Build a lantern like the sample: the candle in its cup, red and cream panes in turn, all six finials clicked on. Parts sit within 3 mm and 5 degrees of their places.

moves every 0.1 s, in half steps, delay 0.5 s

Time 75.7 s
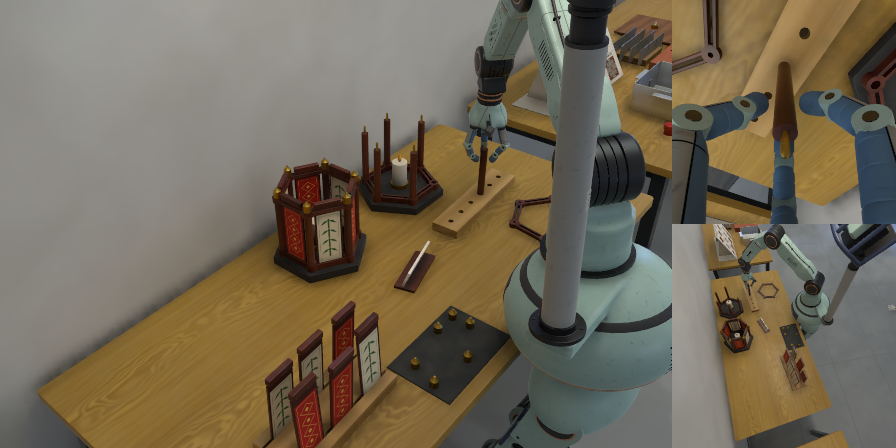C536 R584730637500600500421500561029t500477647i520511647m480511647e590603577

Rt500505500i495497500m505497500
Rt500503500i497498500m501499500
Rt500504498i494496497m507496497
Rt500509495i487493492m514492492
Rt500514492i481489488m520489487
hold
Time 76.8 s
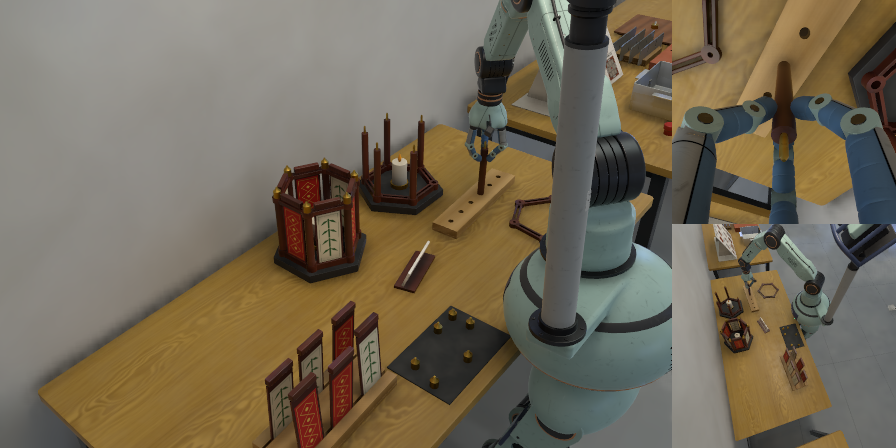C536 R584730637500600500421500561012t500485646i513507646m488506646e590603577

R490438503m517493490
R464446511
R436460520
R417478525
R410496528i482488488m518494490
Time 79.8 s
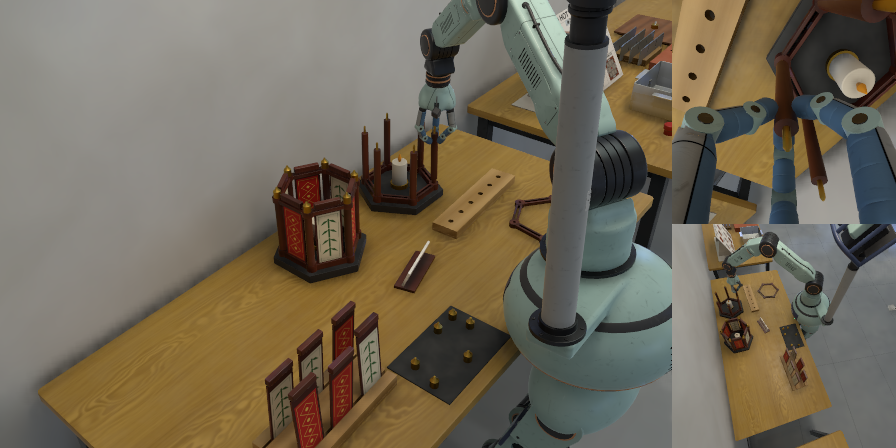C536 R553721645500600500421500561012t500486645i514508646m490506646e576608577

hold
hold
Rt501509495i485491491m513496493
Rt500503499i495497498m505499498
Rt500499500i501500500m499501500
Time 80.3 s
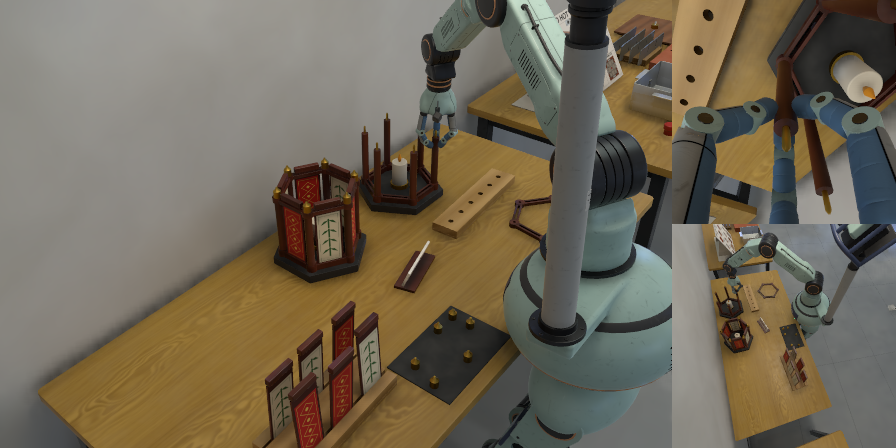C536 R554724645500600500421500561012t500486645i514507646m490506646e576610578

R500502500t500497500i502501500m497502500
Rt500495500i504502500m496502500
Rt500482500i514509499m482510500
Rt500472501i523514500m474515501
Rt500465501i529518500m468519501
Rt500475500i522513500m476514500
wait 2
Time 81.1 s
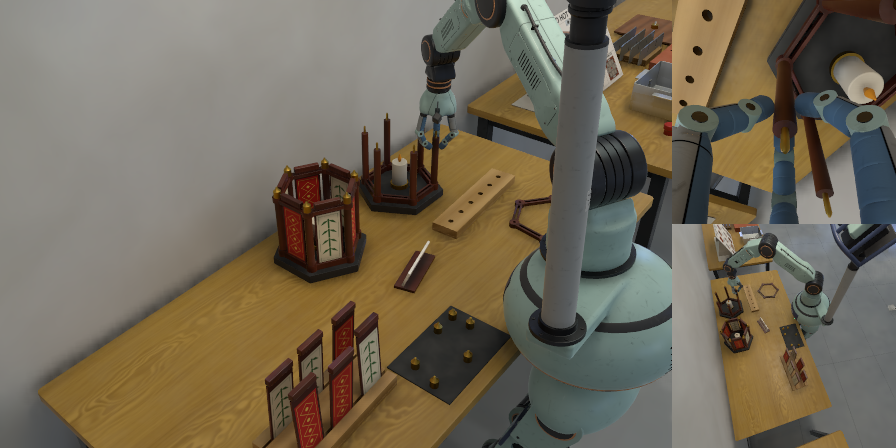C536 R554724645500600500421500561021t500481646i518509647m486508646e576610578

hold
Ri501501500
R500496500
R500488500
R500474500m499500500
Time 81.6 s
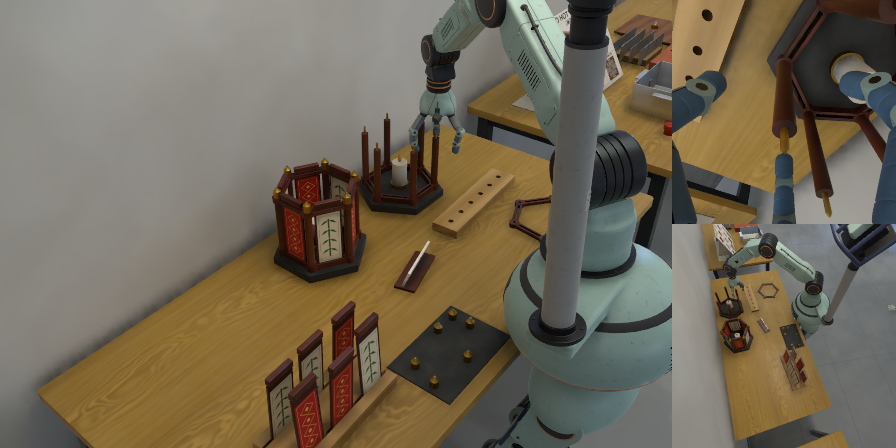C536 R554724645500600500421500561097t500443647i549528647m452528647e576610578

R501460498
R501444498
R508438496500496500500
R530458487500484500500
R549486477500472500500
R561508471500466500500
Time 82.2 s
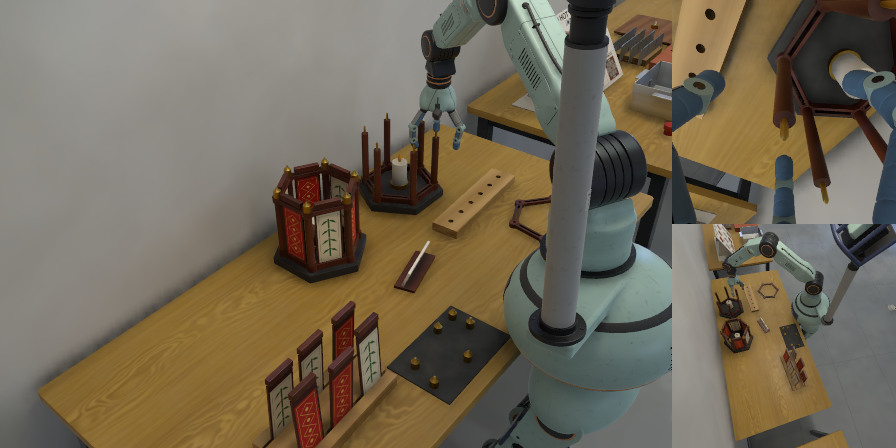C536 R554720645500600500421500561099t500442646i550529647m450529647e576609577

R567520467500462500500
R568528468500462500500
R568532468498462499500
R567534467500462497500
R567534467501462498500
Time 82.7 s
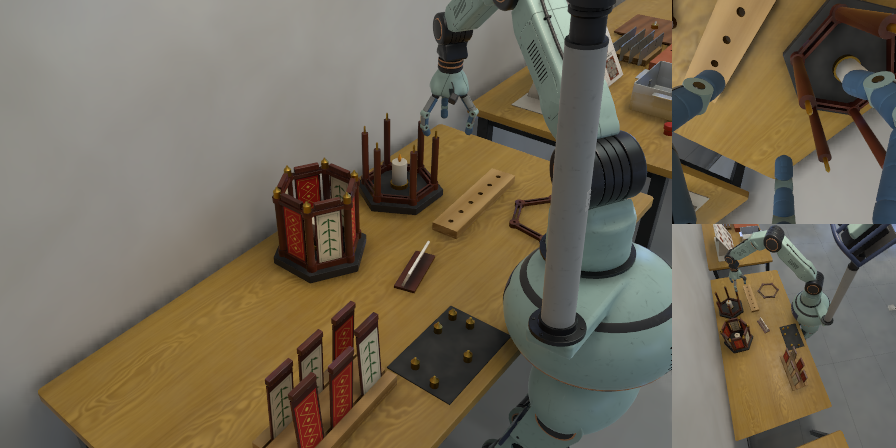C536 R562710642500600501413500549099t500442646i550529647m450529647e580600572

R567536467500462500500
R568540468500464500500
R568542468501462498500
R567542467500462497500
R567542467500462497500
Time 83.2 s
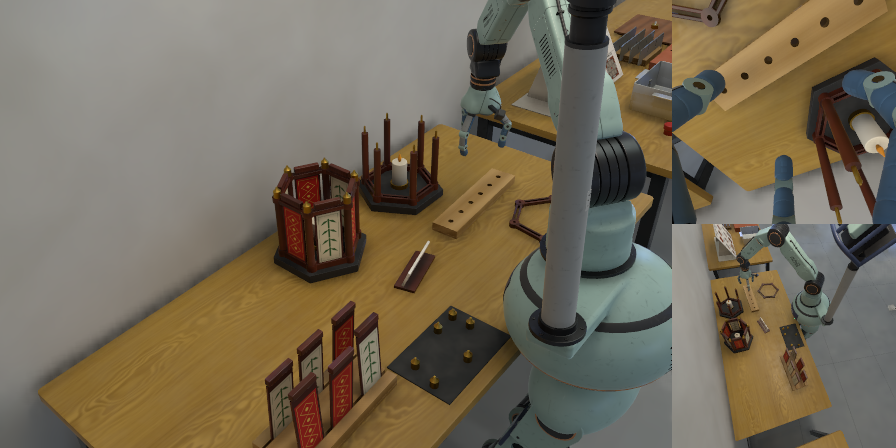C536 R580719633500600500401500514099t500442646i550529647m450529647e588596570

R567544467500462500500
R567546467500462500500
R569548467500462497500
R568548468500464497500
R563550469500464500500
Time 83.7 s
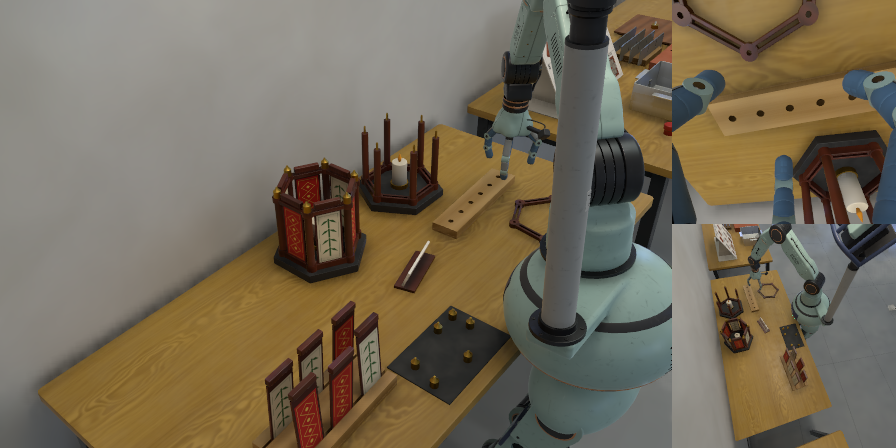C536 R598730624500600500402500479099t500442646i550529647m450529647e596596572

R551544475500470500500
R536536482501480498500
R519520492501490498500
R505506496
R500500500
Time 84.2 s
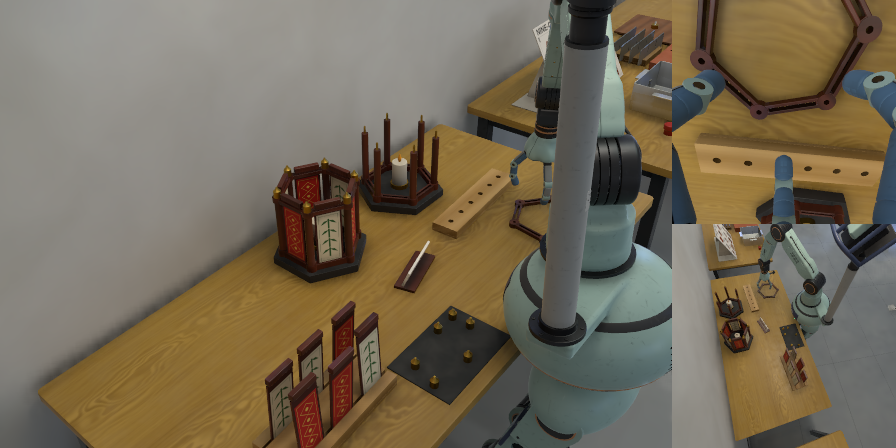C536 R617743615500600500416500446099t500442646i550529647m450529647e607601577

hold
hold
Rt500491500i508504500m493504500
Rt500474496i523513496m477513496
Rt500460488i536521488m464521488
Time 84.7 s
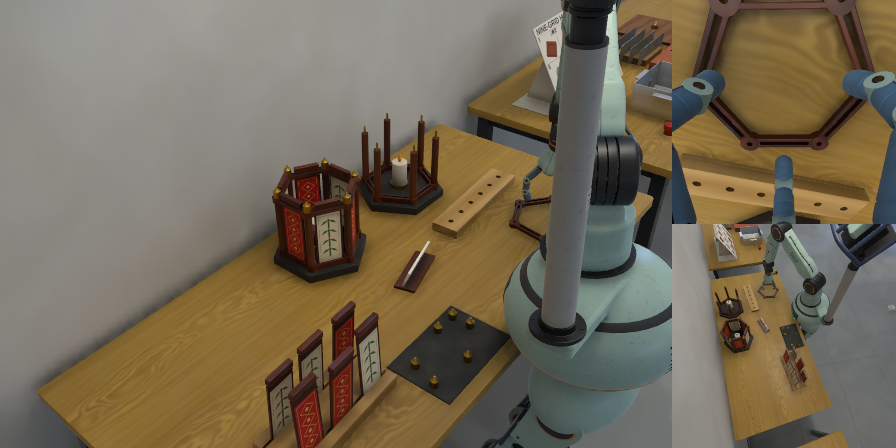C536 R623749612500600500423500436099t500442646i550529647m450529647e613606580

Rt500462483i536521483m464521483
Rt500475485i524514485m476514485
Rt500488491
Rt500492494
Rt500493493
Rt500498498
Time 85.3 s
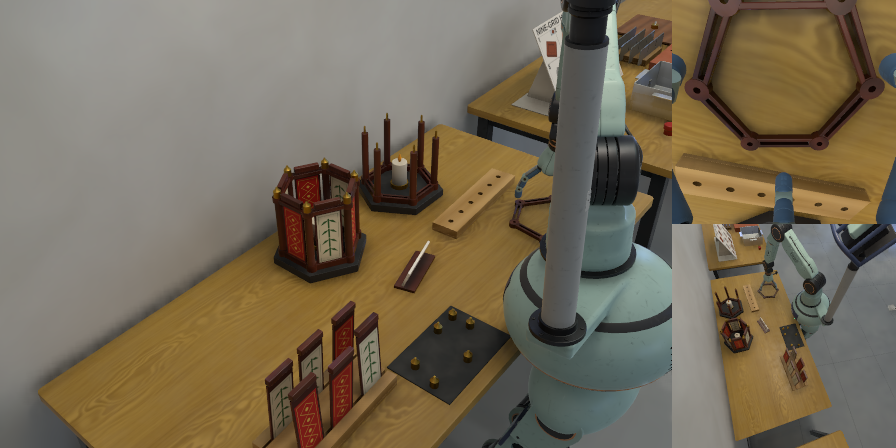C536 R623749612500600501423500436142t500409640i578545641m422545641e613606580

R500506500t500504503i495497504m505498503
R500520500500498500500
R500536500
R500546500498498499500t500504502i499500500m501499501
R498546499t500502501i499499500
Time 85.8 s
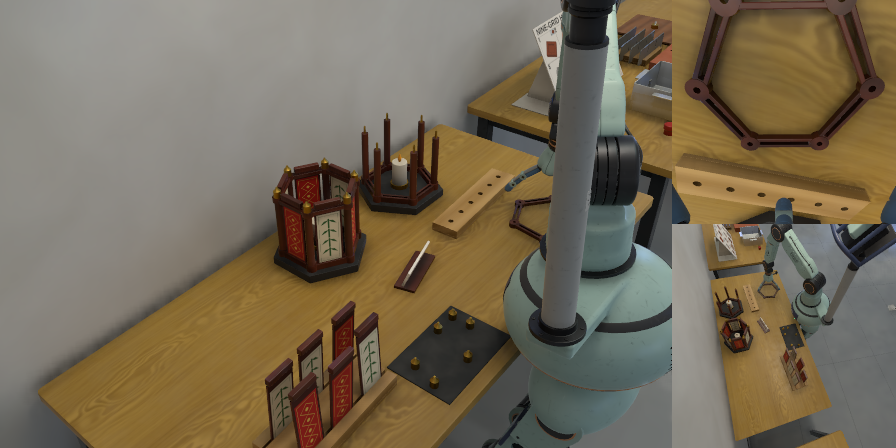C536 R623749612500600501423500436142t500391628i595555629m406554630e613606580

R498540499500500500500
R500530500
R500524500
R500518500i501501499
R500510500
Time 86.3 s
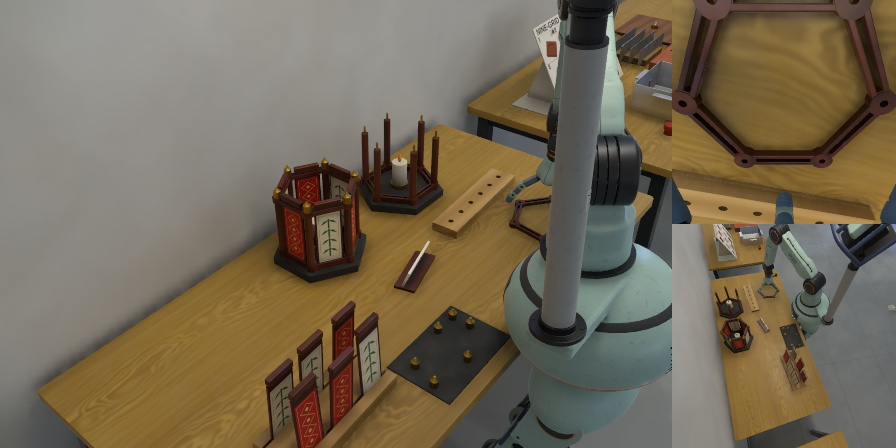C536 R623757612500600500424500435142t500397632i590552633m411552633e614611584

hold
hold
Rt500502503i496498503m503498502
Rt500504504i495497504m504498503
Rt500505504m504498503
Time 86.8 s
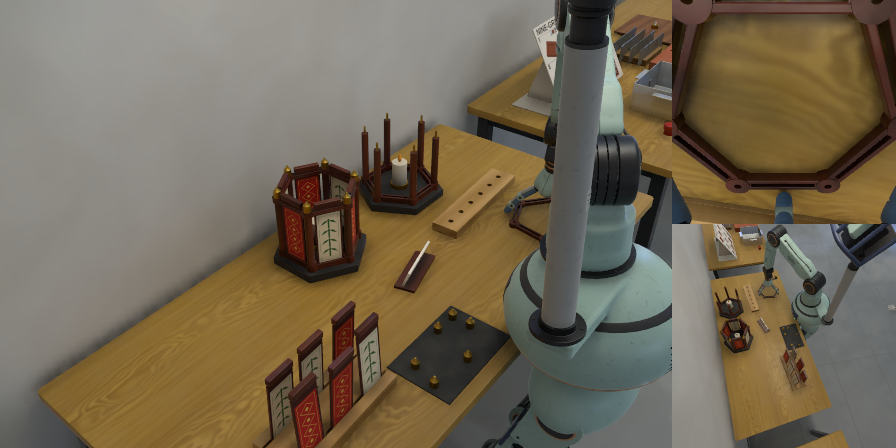C536 R623764612500600500424500435142t500397632i588551634m411551633e614618587

Rt500507505i495497504m503498503
Rt500506504i495497504m506497505
Rt500505503m506497504
Rt500499499i499500500m506496505
Rt500504502i494496503m507495504
Rt500511505i485491507m515491507
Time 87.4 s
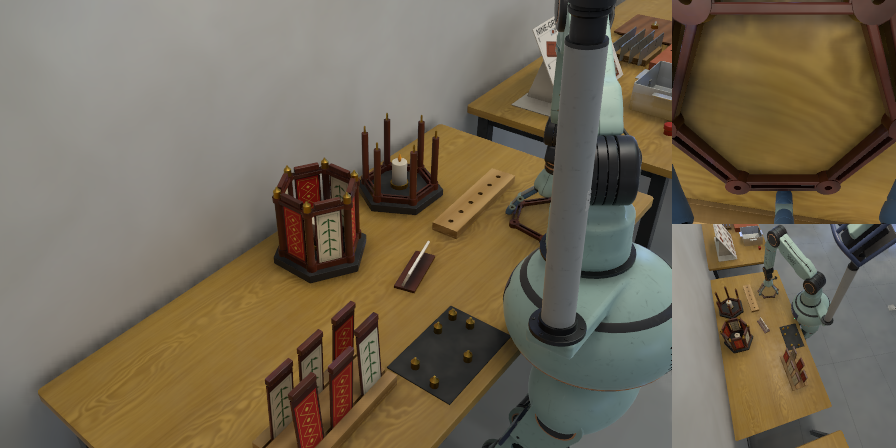C536 R623764612500600500424500435142t500402636i584549637m415549636e614618588

Rt500518508i477487510m523487510
Ri477487510
R500492500m522487509
R500478500
R500456500i479487509
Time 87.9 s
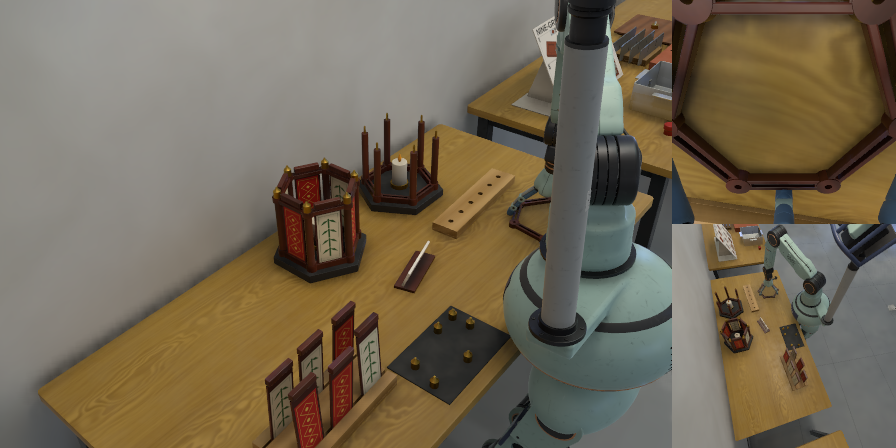C536 R623764612500600500424500435142t500405638i582547639m418547639e614618587

R499436502
R490418503
R482404507500502500500
R469400512499504502500
R460406517499506502500
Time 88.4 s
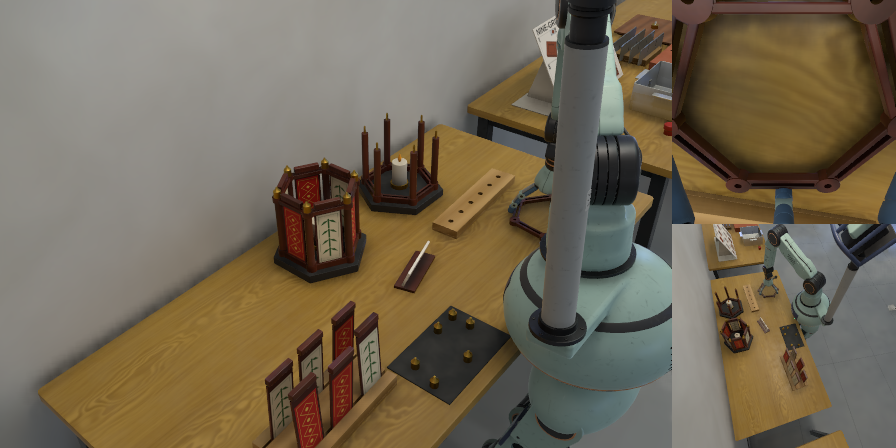C536 R623761612500600500424500435142t500406639i580546639m419546639e614616586

R446412522500506500500
R435420527500508500500
R425430531499508502500
R419440535499510502500
R415450537499510502500
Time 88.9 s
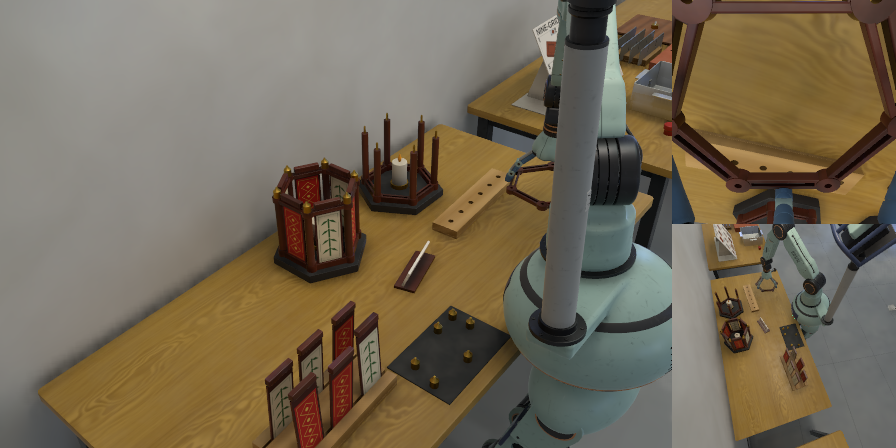C536 R618737614500600500423500437142t500406639i581546639m419546640e610599575

R410458538500510500500
R406464540500512500500
R404472538499512502500t500518507m520488509
R403478540500512503500
R402482542502512501500
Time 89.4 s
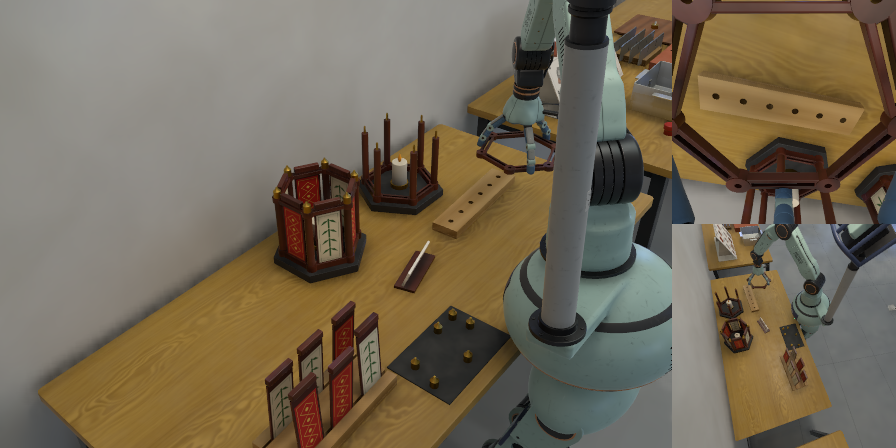C536 R599717622500600500418500443142t500406639i581546639m419546640e599589565

R402488542502510501500
R400494541499510502500
R400498541499512502500
R402502542502512501500
R403508540502512501500
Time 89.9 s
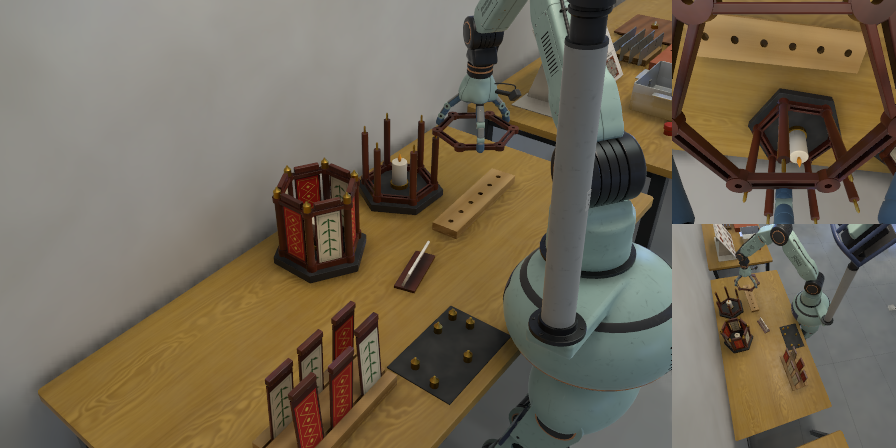C536 R573709633500600500412500453142t500406639i581546639m419547639e588591565

R407514538502510501500
R427518531502508501500
R452520521502506501500i479486509
R474514511
hold
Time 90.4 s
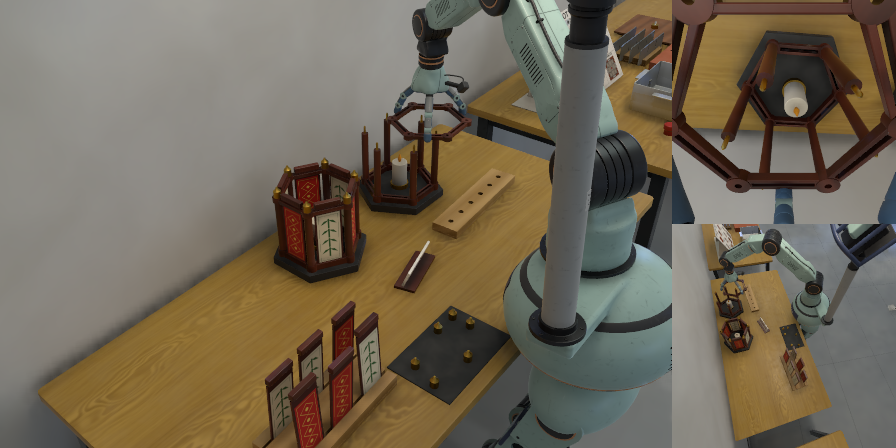C536 R546708644501600500407501463142t500406639i580546639m419547639e575602572

hold
hold
R498504499499502502500
R497510498
R500510497
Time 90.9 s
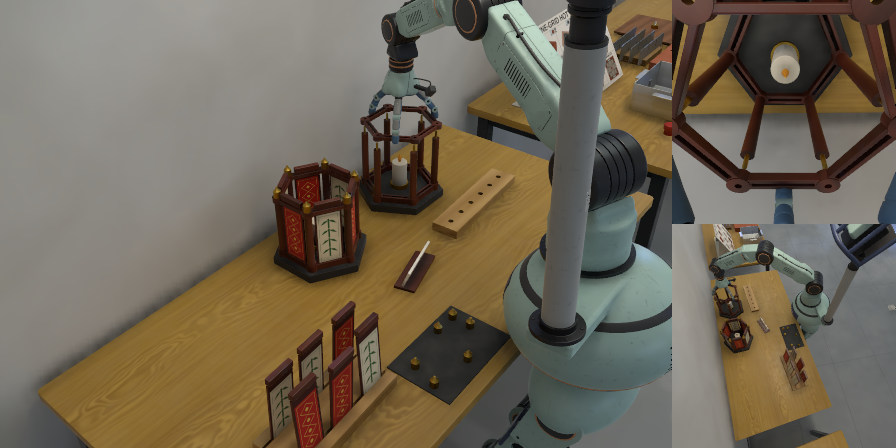C536 R532712650501600500405501468142t500406639i581546639m419547639e566615577

R501508498
R500506500
R500508500
R500510500
R500514500
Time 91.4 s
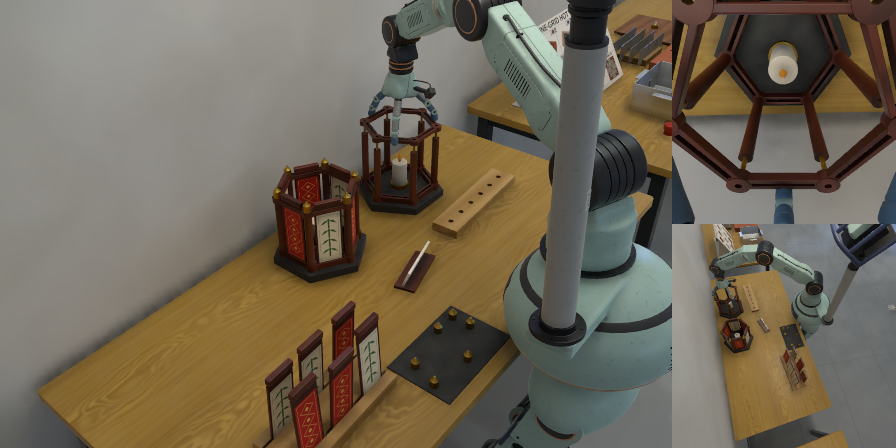C536 R531714649500600500405500469142t500406639i581546639m419547639e566616578

R500514500
R500514500
R500514500
R500510500
R500504500
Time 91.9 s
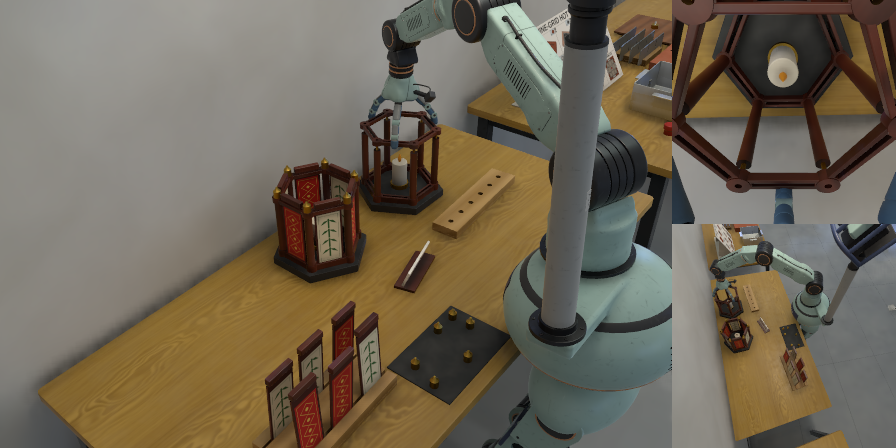C536 R531716649500600500405500469142t500406639i581546639m419547639e566617578

Rt501518507i479485509m519488508
hold
hold
R500502500t500509504i489493506m509494505
Rt500501500i500501500m499500500
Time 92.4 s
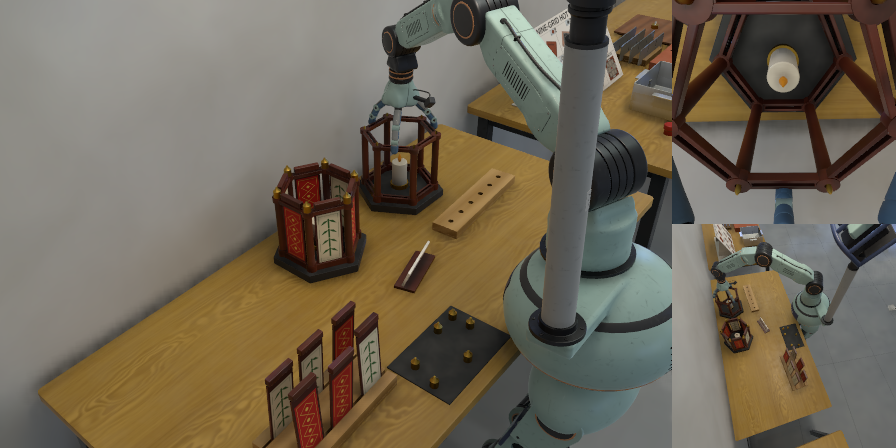C536 R531719649500600500405500469142t500406639i581546639m419547639e565618579

Rt500498498i502501498m498501498
Rt500496497i503502497m497502497
Rt500490492i510506493m490506492
Rt500487489i513508490m487508490
Rt500491493i510506493m490506493
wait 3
R500488500
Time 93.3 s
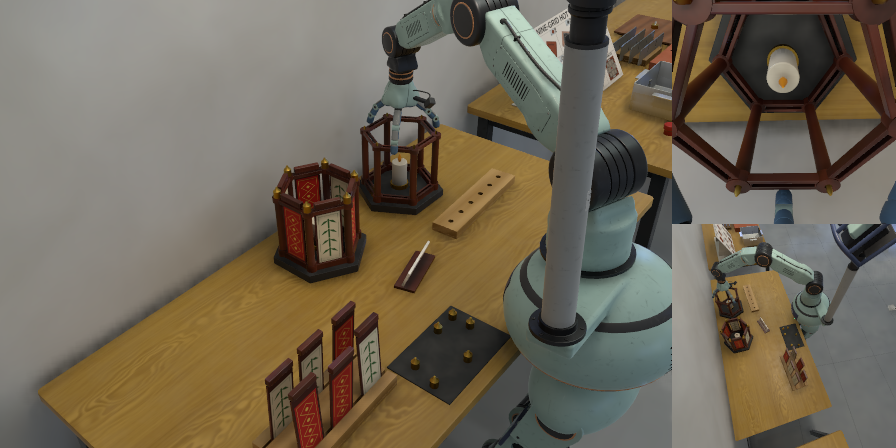C536 R531720649500600500405500469142t500398632i588551634m411551634e565619579

R500466500
R500452500
R500454500
R500466500
R500484500
hold
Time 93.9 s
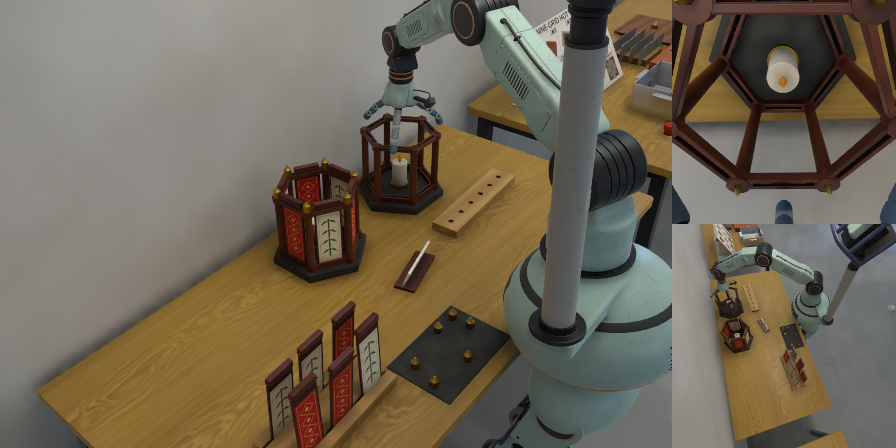C536 R531719649500600500405500469142t500391627i596555629m404556628e565618579

hold
hold
Rt500503503i496498503m504498503
Rt500512510i489494510m511493510
Rt500521516i481489515m519489515
